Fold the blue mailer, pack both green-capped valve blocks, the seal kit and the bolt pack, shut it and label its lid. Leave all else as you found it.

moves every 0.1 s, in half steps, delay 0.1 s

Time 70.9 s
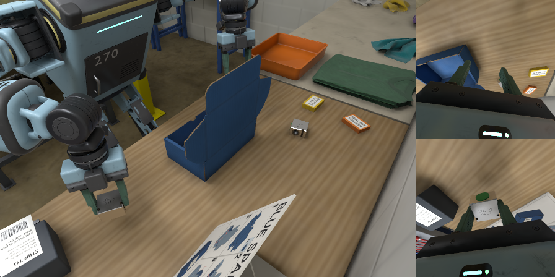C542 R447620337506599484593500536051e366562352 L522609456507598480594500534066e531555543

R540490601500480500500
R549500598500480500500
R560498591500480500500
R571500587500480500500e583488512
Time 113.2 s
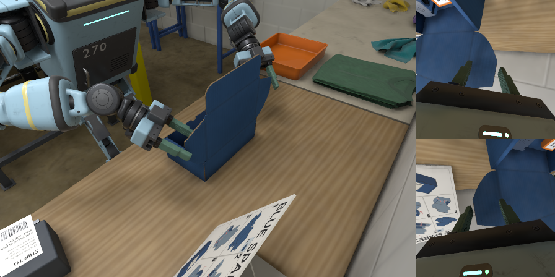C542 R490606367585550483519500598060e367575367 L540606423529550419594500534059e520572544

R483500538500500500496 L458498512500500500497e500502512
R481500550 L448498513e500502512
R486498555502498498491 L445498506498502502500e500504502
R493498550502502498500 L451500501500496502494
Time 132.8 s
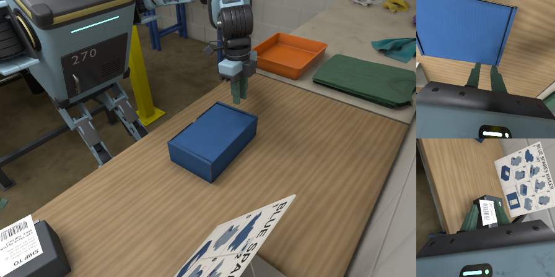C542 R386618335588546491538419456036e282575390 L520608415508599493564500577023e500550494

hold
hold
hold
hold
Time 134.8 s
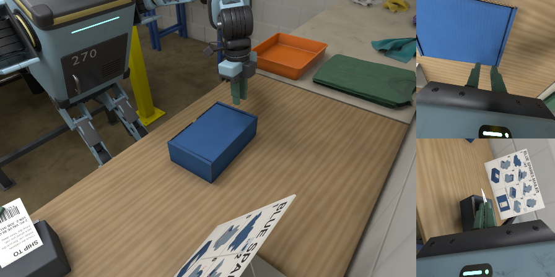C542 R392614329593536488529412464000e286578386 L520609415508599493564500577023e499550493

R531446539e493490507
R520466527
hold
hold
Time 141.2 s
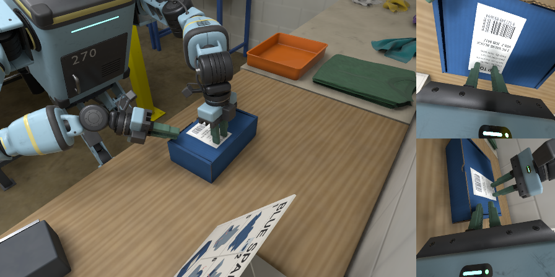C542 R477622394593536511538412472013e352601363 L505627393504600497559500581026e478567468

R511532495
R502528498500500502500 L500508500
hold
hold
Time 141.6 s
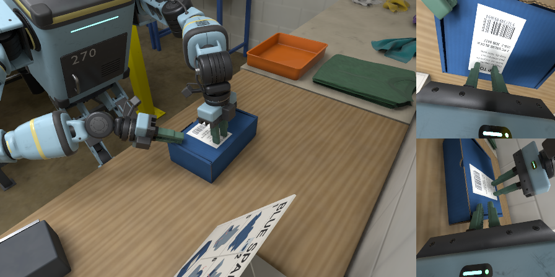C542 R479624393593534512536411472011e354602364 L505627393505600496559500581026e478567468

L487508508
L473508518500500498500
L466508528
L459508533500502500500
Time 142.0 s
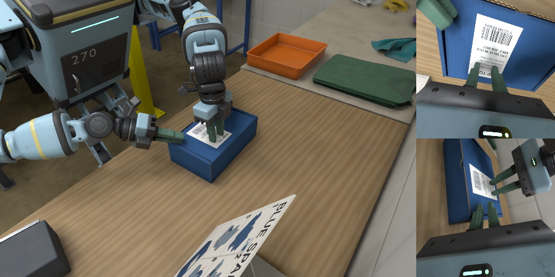C542 R479624393593534512536411473011e354602364 L502627396506600496559500581026e483564472

L448508537498502500500e539462542
L444508539498500498500
L446506541498500498500
L464506527
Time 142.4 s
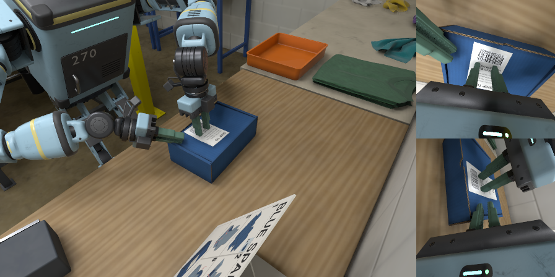C542 R479624393593534512536411473011e354603364 L491627404508599494559500581026e491556481

hold
L500506500502500500474
hold
hold
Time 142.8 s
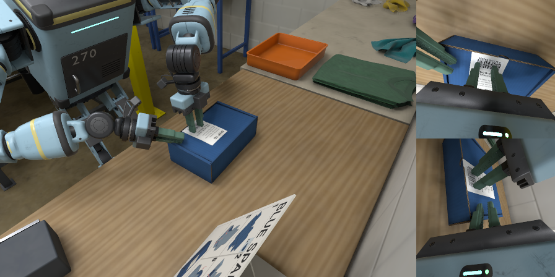C542 R479624393593534512536411473011e354603364 L488627406509599493559500581025e493553483

hold
L505504497
L523504483
L545504466
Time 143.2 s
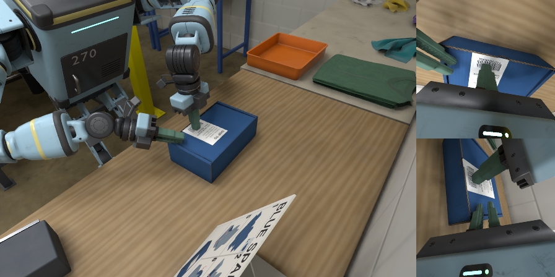C542 R479624393593534512536411473011e354603364 L488627406508599494559500580000e493554483

L561502456
L563504454
L561502456
L554502459
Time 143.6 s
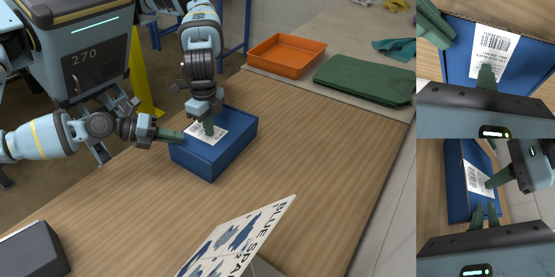C542 R480624393593534512536411473011e354603364 L499627398507600495559500580000e489559477

L543504468498500498540
L523504483498500498540
L509504491498500498540
L503504494500500500533
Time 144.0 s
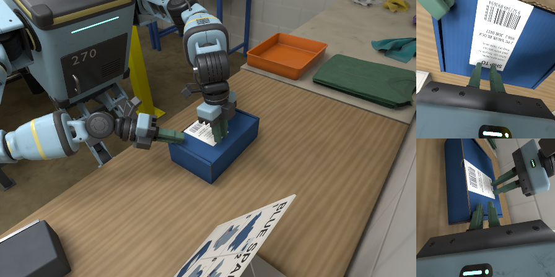C542 R480624393593534512536411473011e354603364 L506626393508599494559500581026e482565470

hold
hold
L492506503
L473506516
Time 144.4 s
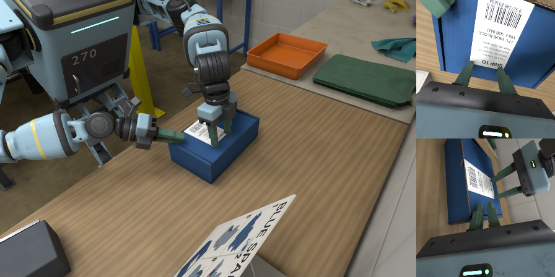C542 R480624393593534512536411473011e354603364 L506626393508599494559500581052e481565470

L455506530
L446508539
L442508542e531464537
L441508544e524464532
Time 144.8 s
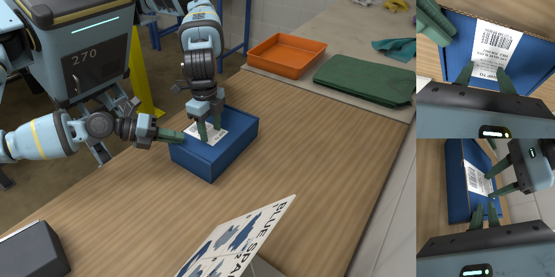C542 R480624393593534512536411473011e354603364 L497627399509599493559501581052e489560477

L444508541
L466506526
L484506510
hold
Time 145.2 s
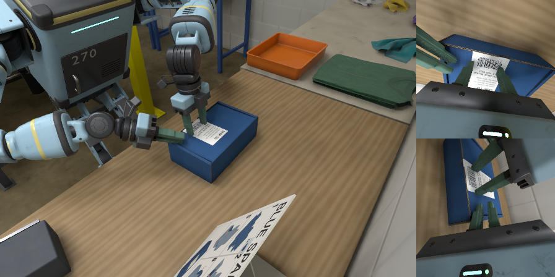C542 R480624393593534512536411473011e354603364 L488627406509599493559500581052e493553483

hold
R500482498 L502464498
R495444495501502506515 L504426503502500500503
R474420486 L509410525
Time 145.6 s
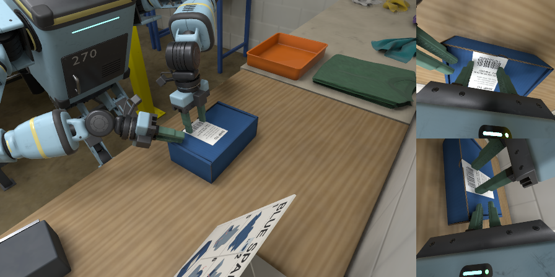C542 R480623393593535512537411472013e354602364 L488625406508600494559500581052e493552484

R448428479500500500524 L507426553
R433440472e430442484 L510440572
R426450467500500500519e419438489 L511450580500500500505
R424454465 L512456585
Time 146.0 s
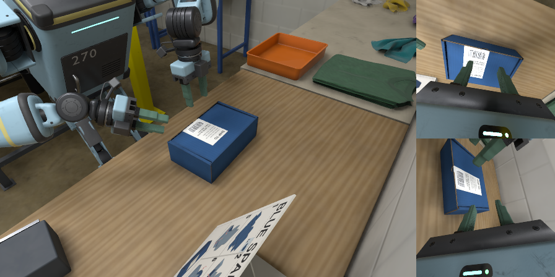C542 R468607388593536511538412472050e345590360 L489607418509599494559500581060e497542494

R428458468 L509460580e521468578
R454472479 L505472549
L503490519
R500504498
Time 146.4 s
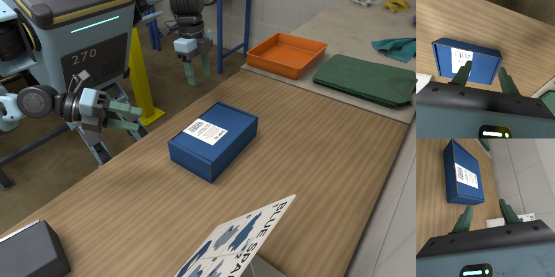C542 R456599383593536511538412472060e329580360 L491600432509599493559500580060e502535509

hold
hold
hold
L509524463502500500493
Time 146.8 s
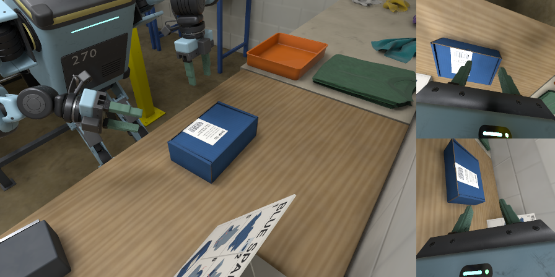C542 R456600382593536511538412472060e329580360 L491600432508599494559500581060e502535510

L519546424502500502485
L521556408
L521554410500500502493
L522554412502500502500
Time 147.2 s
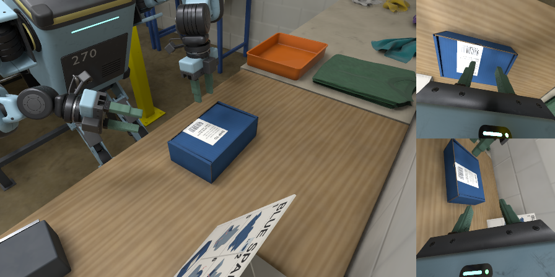C542 R456600382593536511538412472060e329580360 L494607419507600495559500581045e499542498

L522554416
L515558437
L509560463
L506552485
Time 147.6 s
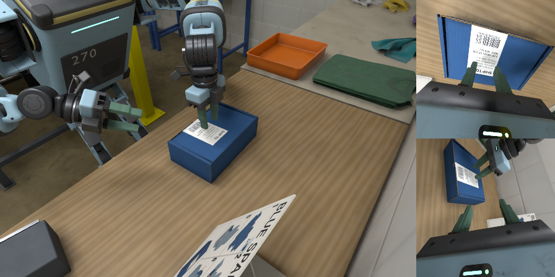C542 R456600382593536511538412472060e329580360 L498621402505600497559500581038e491555481

L503538496498500500497
L500520498500500500497
hold
L505506497
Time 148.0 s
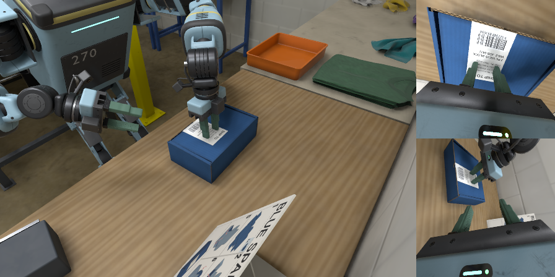C542 R456599383593536511538412472060e329580360 L499627401505600496559500581035e490560478

L509506493
L511506491
L513506492
L513506492
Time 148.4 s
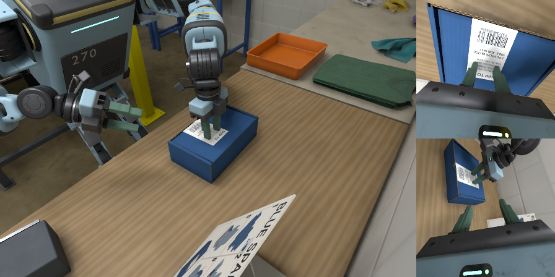C542 R456600382593536511538412472060e329580360 L500627399505600496559500580035e489561477

L513506492
L513506492
L513506492
hold
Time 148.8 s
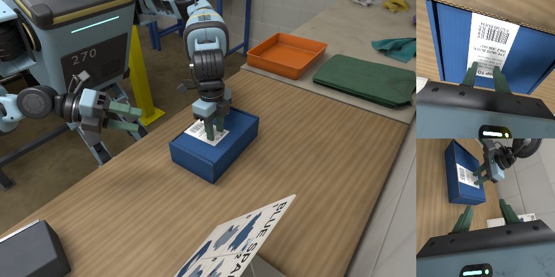C542 R456600382593536511538412472060e329580360 L502627398505600496559500580035e487562475

hold
hold
L477494517e517470521
L450482537
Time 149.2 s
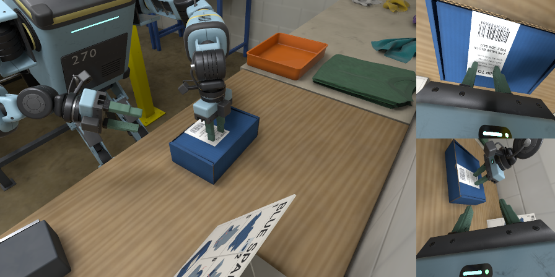C542 R456600382593536511538412472060e329580360 L502627398505600496559500581035e486562475

L434482549
L437492548
L457512532
L482526514
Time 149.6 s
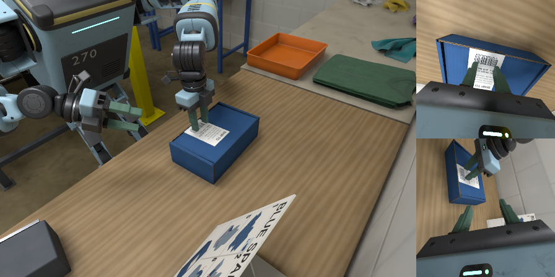C542 R456599383593536511538412472060e329580360 L491625406506600496559500581035e493553483

L495522503
hold
L502508498
L507508495
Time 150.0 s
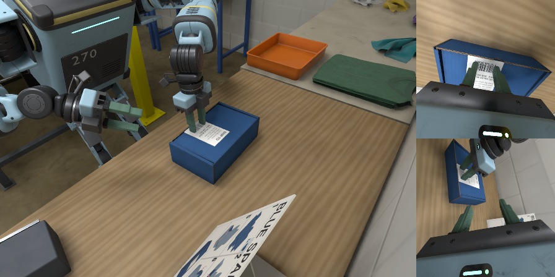C542 R456600382593536511538412472060e329580360 L489627408506600496559500581035e494554484

L511508491
L516508490
L516508490
L516508490
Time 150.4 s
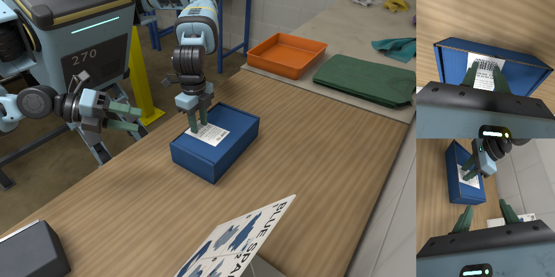C542 R456600382593536511538412472060e329580360 L490627407505600496559500580035e493555483

L513508492
hold
hold
hold
L506462501
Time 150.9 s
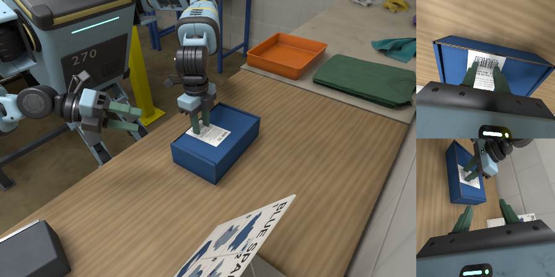C542 R456599383593536511538412472060e329580360 L492627406505600496560500580035e493556482

L509420509500500498507
L515412538
L524434572500500500513e534446571
L534452592
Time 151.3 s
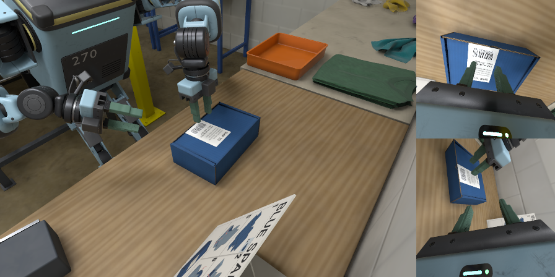C542 R456600382593536511538412472060e329580360 L493615409506600496560500580042e495549487

L537460596500500500506
L535466598
L535464598500500500506
L534464600e522480600
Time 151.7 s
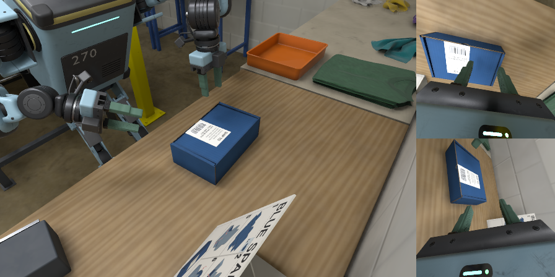C542 R456600382593536511538412472060e329580360 L501606429506600495560500580054e503541507

L533466594502500502500e513482591
L520480557
L507494521
hold
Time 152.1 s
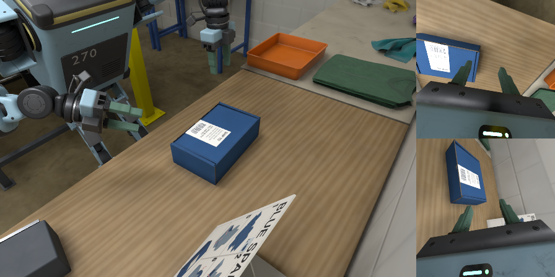C542 R456600383593536511538412472060e329580360 L507600446506600495559500580060e507538526

hold
hold
hold
hold
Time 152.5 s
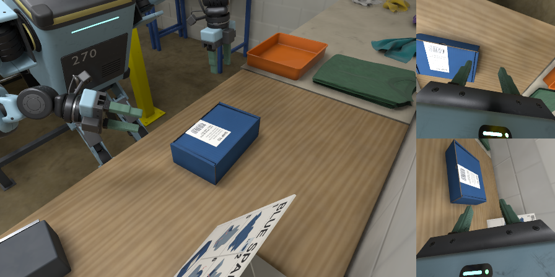C542 R456600382593536511538412472060e329580360 L507599447505600496560500580060e507538526

hold
hold
hold
hold
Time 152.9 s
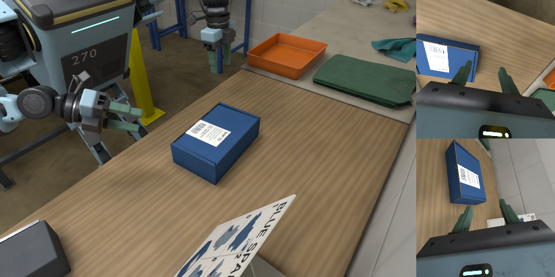C542 R456600382593536511538412472060e329580360 L507599447505600496560500580060e507538526

hold
hold
hold
hold
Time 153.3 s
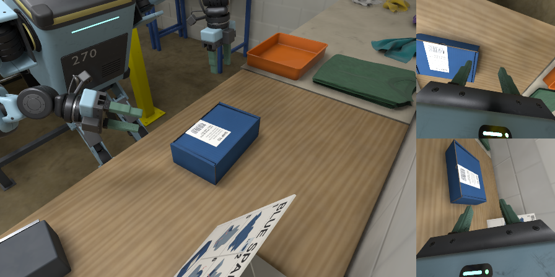C542 R456600382593536511538412472060e329580360 L507599447505600496560500580060e507538526

done
